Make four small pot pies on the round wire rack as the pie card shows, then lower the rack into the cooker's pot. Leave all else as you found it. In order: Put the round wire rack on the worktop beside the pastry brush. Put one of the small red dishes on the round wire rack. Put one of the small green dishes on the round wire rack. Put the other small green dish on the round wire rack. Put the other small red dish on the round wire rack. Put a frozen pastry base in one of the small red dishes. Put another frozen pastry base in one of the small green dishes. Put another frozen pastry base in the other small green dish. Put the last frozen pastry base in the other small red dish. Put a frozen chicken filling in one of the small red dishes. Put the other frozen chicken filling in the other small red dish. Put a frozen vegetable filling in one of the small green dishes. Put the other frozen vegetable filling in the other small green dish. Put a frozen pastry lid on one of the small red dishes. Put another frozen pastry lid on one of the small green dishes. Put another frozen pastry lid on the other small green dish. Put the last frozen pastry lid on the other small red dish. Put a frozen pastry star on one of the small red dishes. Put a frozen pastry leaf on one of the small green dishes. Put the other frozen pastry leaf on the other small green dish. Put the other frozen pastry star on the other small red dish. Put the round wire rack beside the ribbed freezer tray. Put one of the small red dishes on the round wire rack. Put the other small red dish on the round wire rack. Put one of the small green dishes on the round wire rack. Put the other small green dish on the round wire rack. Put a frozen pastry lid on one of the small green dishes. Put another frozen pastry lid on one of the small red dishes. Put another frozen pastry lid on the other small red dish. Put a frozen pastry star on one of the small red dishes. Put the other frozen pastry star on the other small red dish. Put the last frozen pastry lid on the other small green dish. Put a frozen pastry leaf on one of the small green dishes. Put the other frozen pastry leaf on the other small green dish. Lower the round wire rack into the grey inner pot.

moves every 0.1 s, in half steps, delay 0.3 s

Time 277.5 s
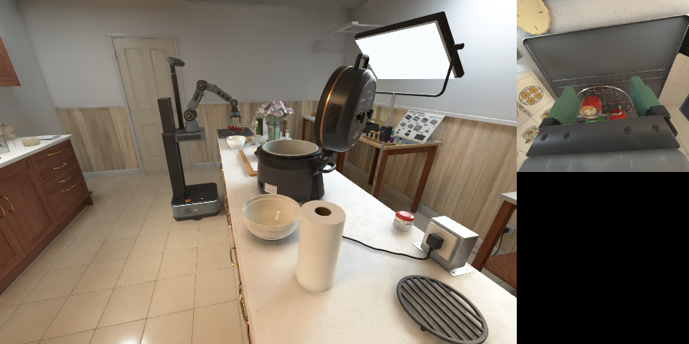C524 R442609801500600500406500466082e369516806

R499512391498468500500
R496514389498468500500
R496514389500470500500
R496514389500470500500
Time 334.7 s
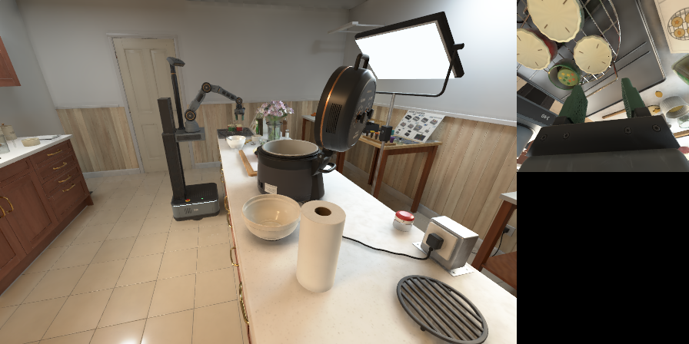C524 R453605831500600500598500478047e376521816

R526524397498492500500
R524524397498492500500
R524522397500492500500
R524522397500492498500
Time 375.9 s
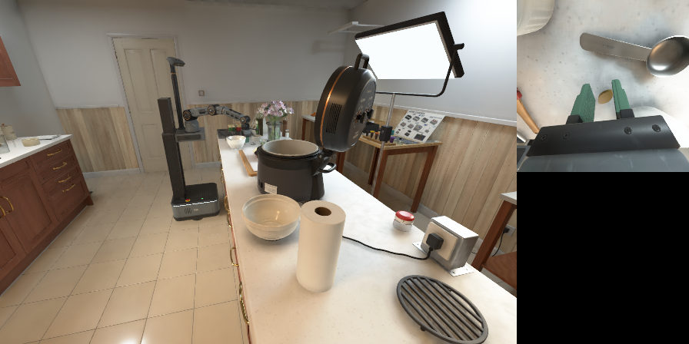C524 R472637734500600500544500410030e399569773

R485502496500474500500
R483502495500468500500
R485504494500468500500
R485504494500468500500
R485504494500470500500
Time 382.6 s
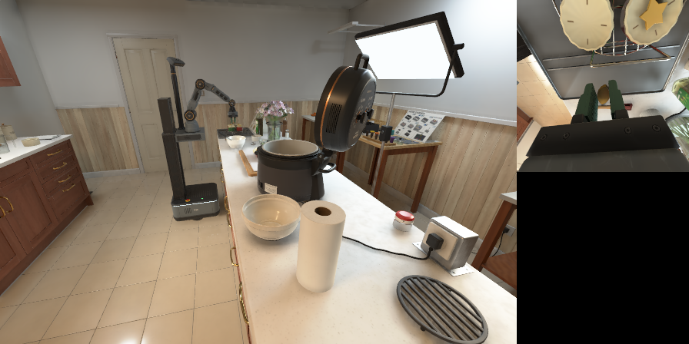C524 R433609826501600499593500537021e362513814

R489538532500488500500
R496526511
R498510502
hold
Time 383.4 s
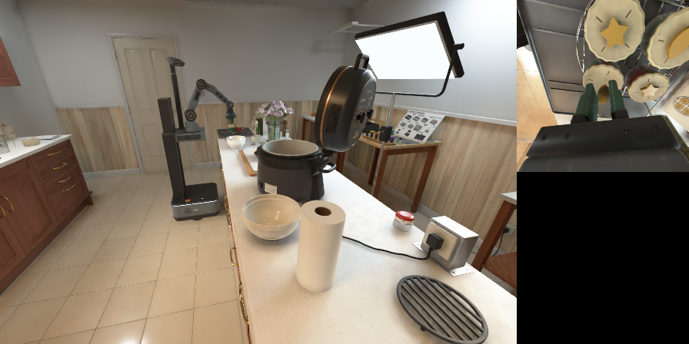C524 R427615842500600500584500555021e363514819

R500526500
R500522500
R500516500500500500511
hold
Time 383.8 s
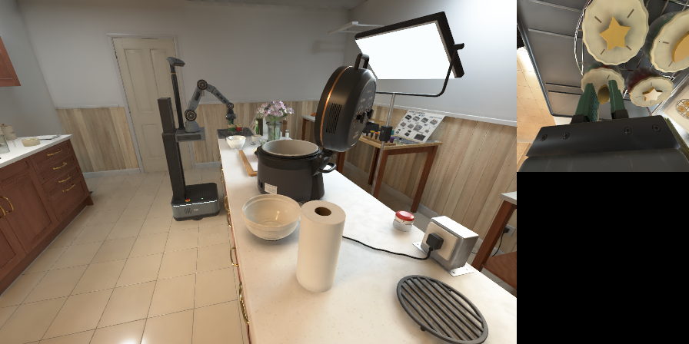C524 R427620842500600500584500554021e365515820

hold
hold
R500496500
R498478502500506500500
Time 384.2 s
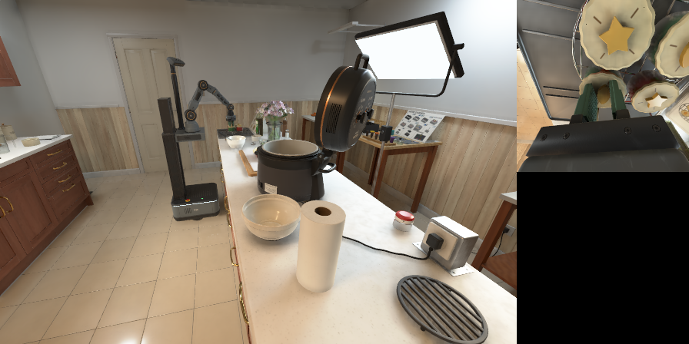C524 R427622842500600500584500554032e366516821

R497458507500512500508
R496458515500524500500
R495472519500532500500
R496482523500538500500
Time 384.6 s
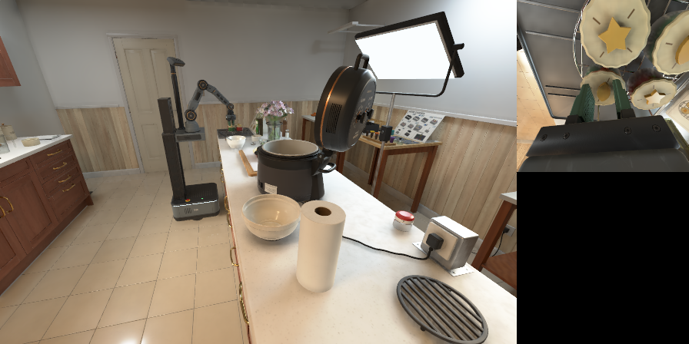C524 R427617842500600500586500551040e364515820

R496486523500538500500
R495488521500538502500
R495490521502538502500
R493492521502538500500
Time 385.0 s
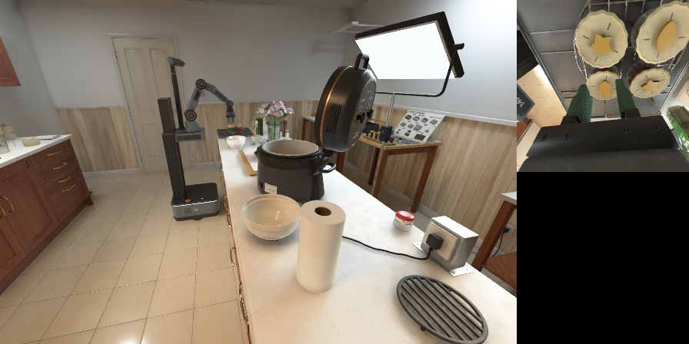C524 R426613847500600500596500527040e361514821

R493494521500538500500
R494494523500538500500
R496494523500538500500
R495494521500538500500
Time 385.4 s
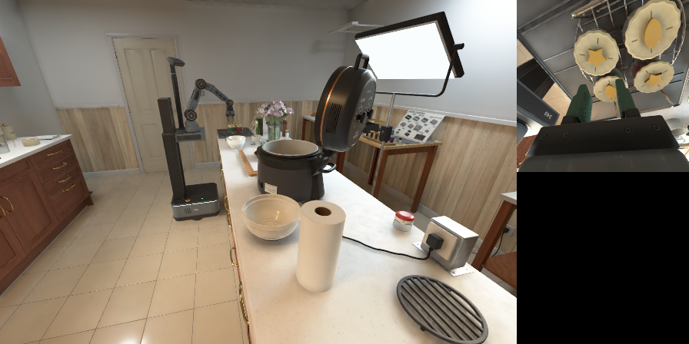C524 R425611851500600500600500499040e360513822

R495496521500538500500
R495498521500538500500
R496498523500538500500
R494496523500538500500
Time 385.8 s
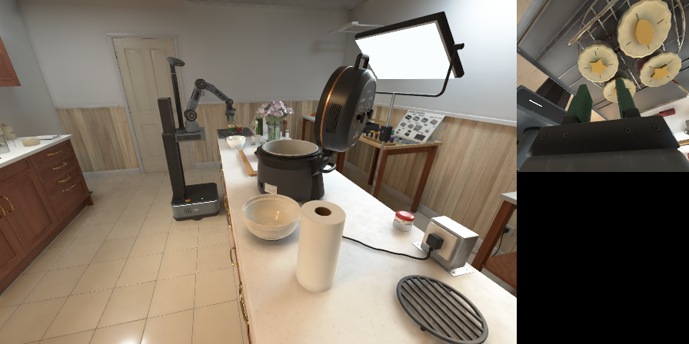C524 R424610856500600500596500471040e360514823

R493496521500538500500
R495496521500538502500
R495496521500538502500
R496496523502538500500
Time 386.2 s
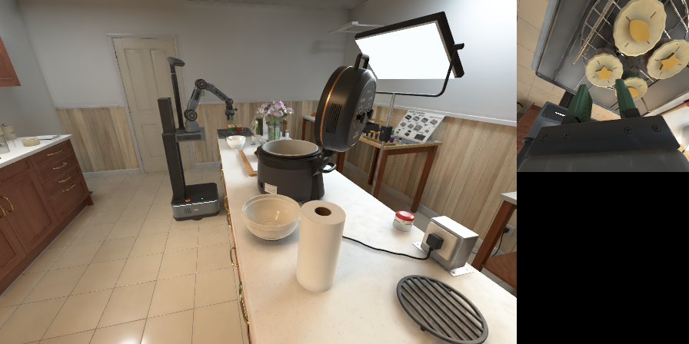C524 R422609861500600500584499445040e360514825

R494496523502538500500
R493496521500538500500
R495496521500538500500
R495496521500538500500
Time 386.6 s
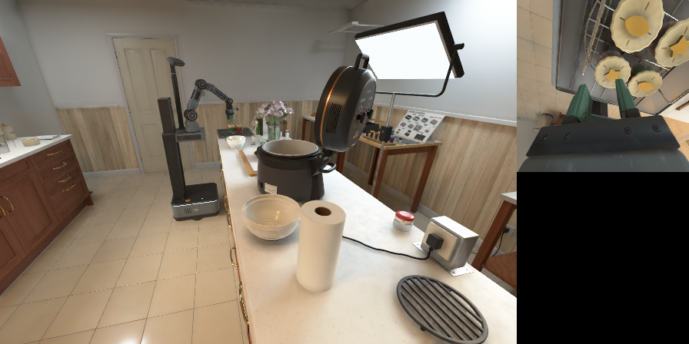C524 R421608866500600500565500424040e360514827

R493496521500538500500
R495498521500538500500
R495498521500536500500
R496498513500522500500
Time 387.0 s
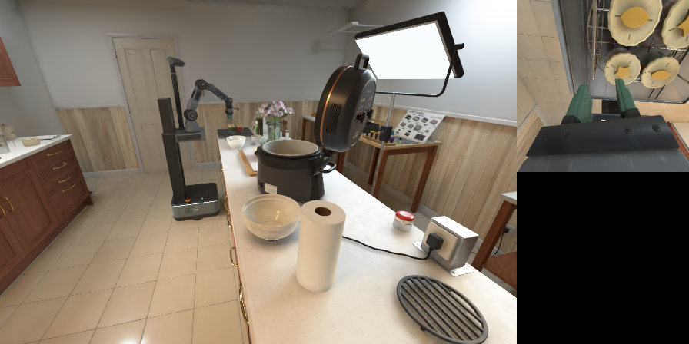C524 R420608870500600500541500409040e360515828

R499498504
hold
hold
R507514503500504500471
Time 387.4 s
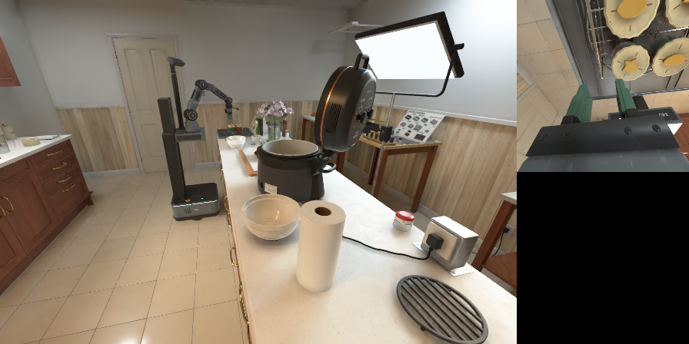C524 R419607873500600500525500403040e360515830

R513528504500506500500
R511534502500506500500
R504536499
R498542500
R498550502
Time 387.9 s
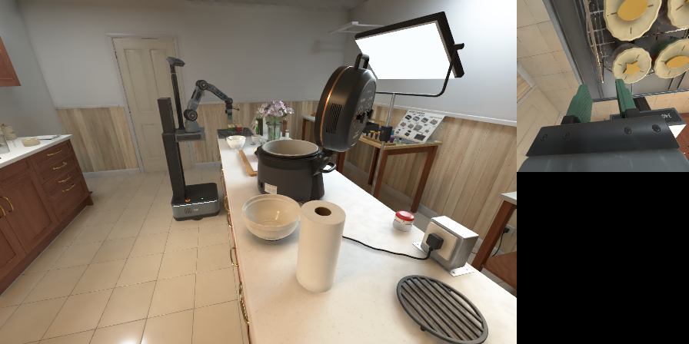C524 R421611874500600500523500403040e363517831

R500546502
R500540500
R500528500
R500518500
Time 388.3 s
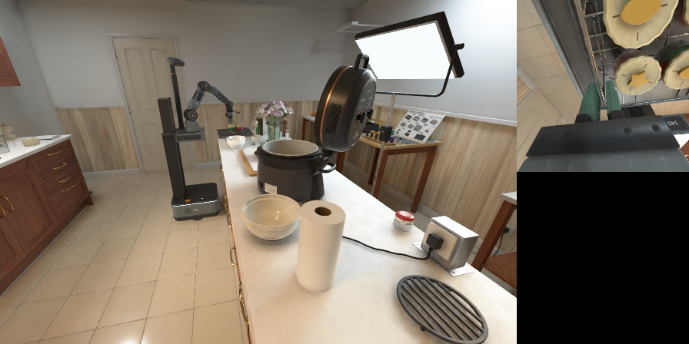C524 R421620874500600500522500402011e366520834

hold
R500502500
R500500500500500500489
hold
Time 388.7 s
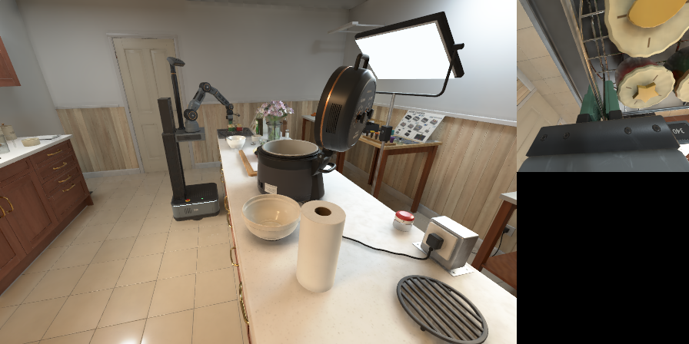C524 R421626874500600500522500402011e368521835

hold
hold
hold
hold
hold
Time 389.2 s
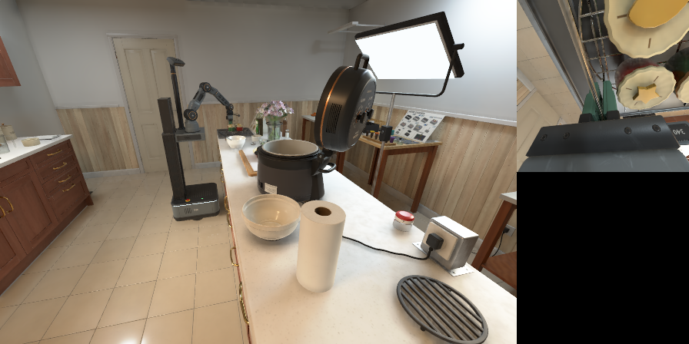C524 R421626874500600500522500402004e368521835

R500498500
R500496500
R500492500
R500488500
R500484500
R500482500
R502482500
R502482498
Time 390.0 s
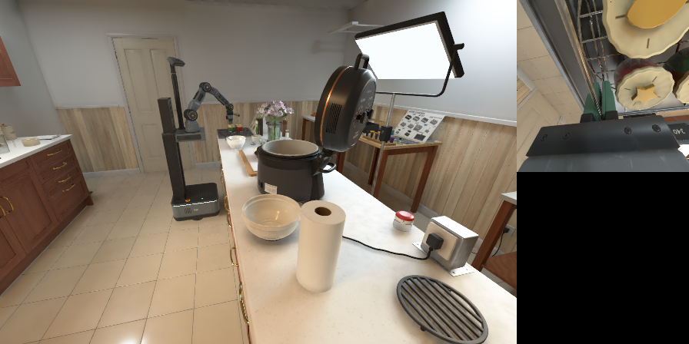C524 R421625874499600501522501402004e368521835

R500482498
R500484498
R500484498
R502480498
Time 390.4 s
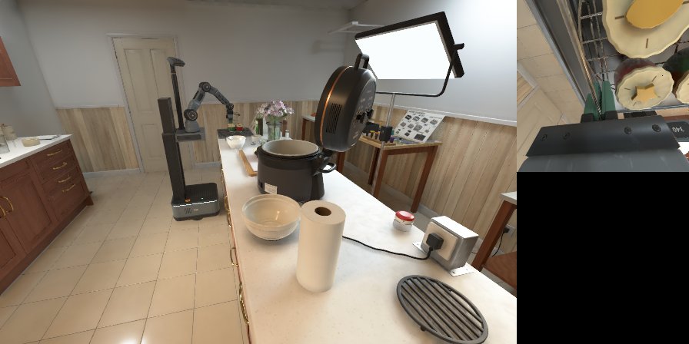C524 R421622874498600502522503402004e367520834

R500482498493500493500
R500488498491500493500
hold
hold
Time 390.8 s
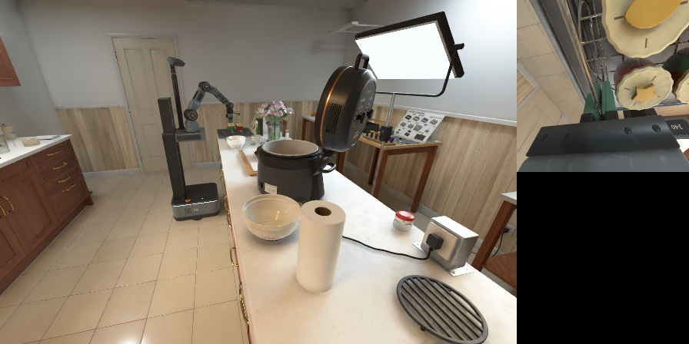C524 R421620874498600502522502402003e366519833

hold
hold
R500494498493500495500
hold
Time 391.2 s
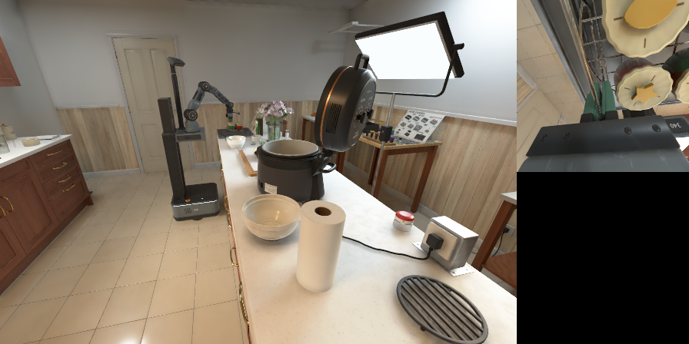C524 R421620874500600501522501402004e366519834

hold
hold
hold
hold
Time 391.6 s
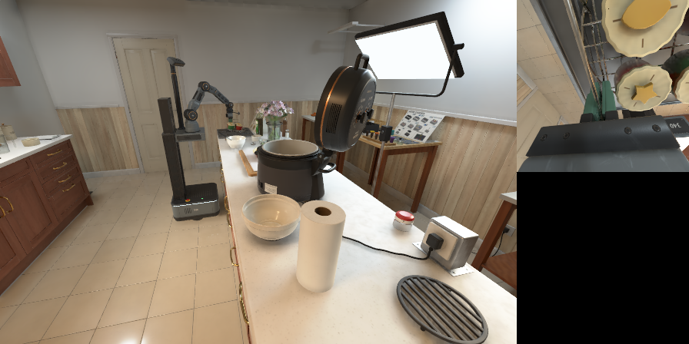C524 R421620874500600500522500402004e365519834

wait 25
R500490498
R500486498
R500482498
R500482498
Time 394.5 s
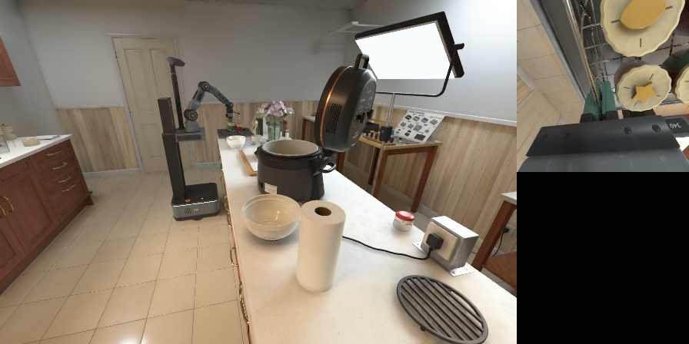C524 R421620874500600500522500402004e365519834

R500482498
R502484498
R502486498
R500488498
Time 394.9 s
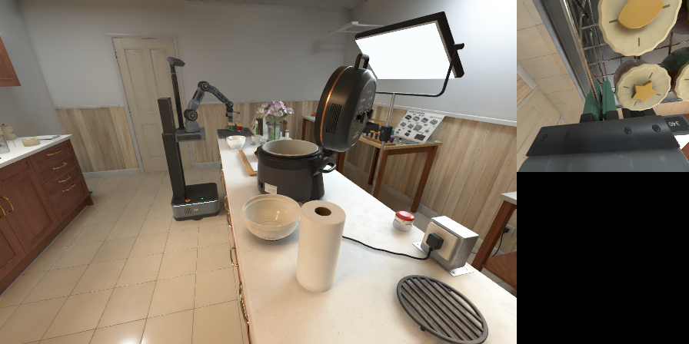C524 R421617874500600500522500402005e364518833

hold
hold
hold
hold
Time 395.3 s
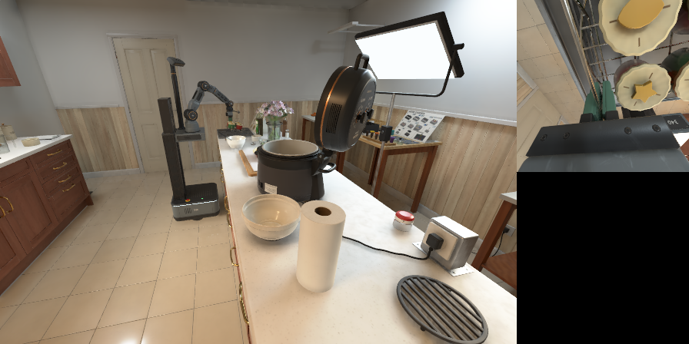C524 R421616874500600500522500402005e364518833

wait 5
R501492496
hold
hold
hold
R500498498
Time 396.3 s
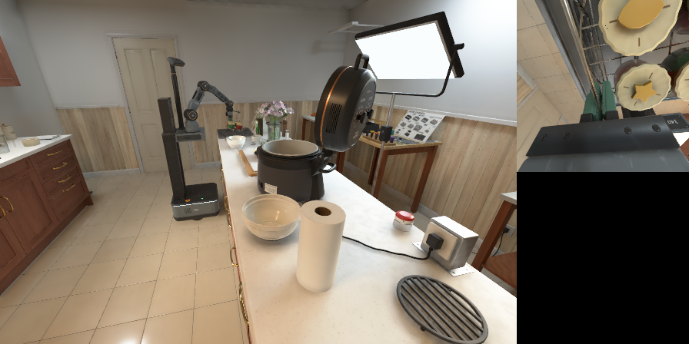C524 R421616874500600500522500402005e364518833

R500502498
R500506498
R500508498
R500508498
R498506498495500495500
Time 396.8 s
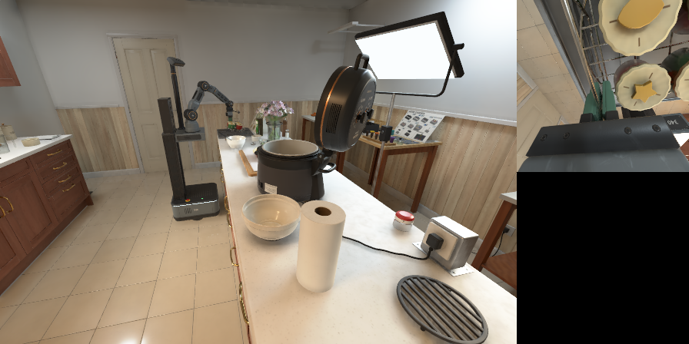C524 R421617874500600500522500402005e365518833

R498502498495500493500
R495500497495500493500
R495500497496500490500
R493504497496500488500
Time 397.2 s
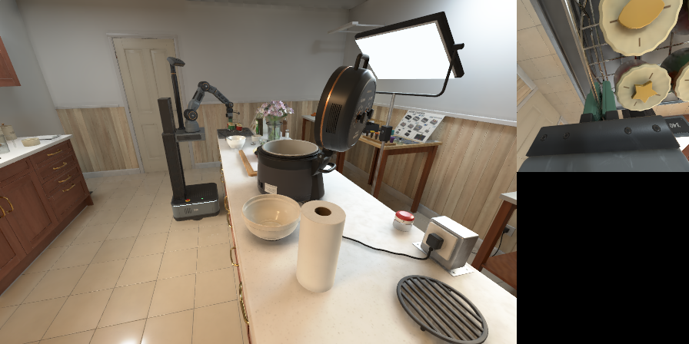C524 R421620874501600500522500402004e365519834

R492504499496500488500
R492504499496500488500
R493504497496500488500
R495502497496500488500
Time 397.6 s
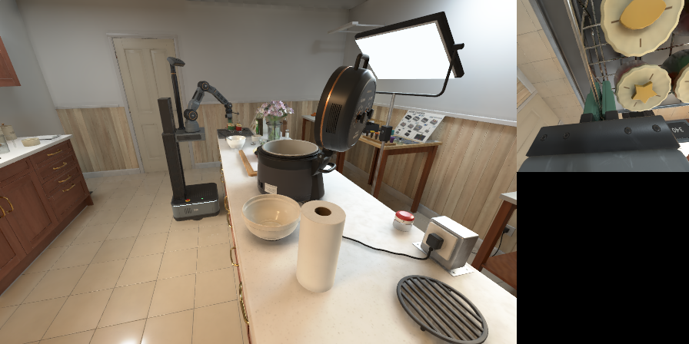C524 R420622874506600500522499402004e363518834

R496502499496500490500
R496502499494500491500
R495502497
R497500496493500495500
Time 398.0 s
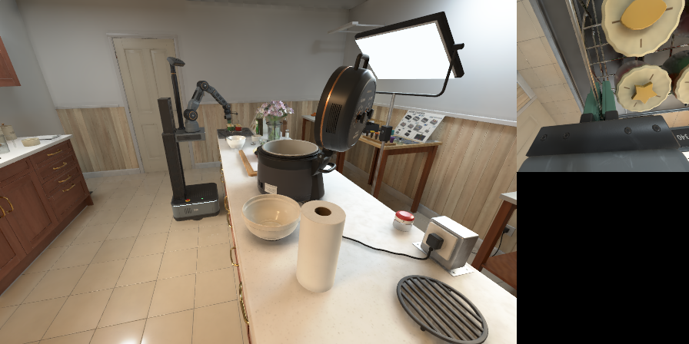C524 R419623874513599501522499402004e362517833

hold
hold
hold
hold
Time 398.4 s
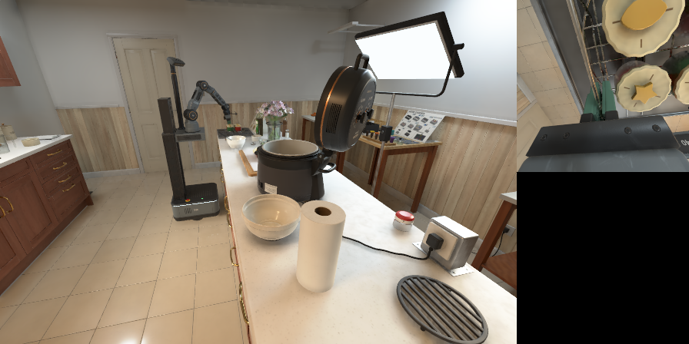C524 R418624874517599502522498402004e361517833

hold
R500498498
R500498498496500499500
R500500498
R500506498501500504510
R500506498501500504508
R500504498
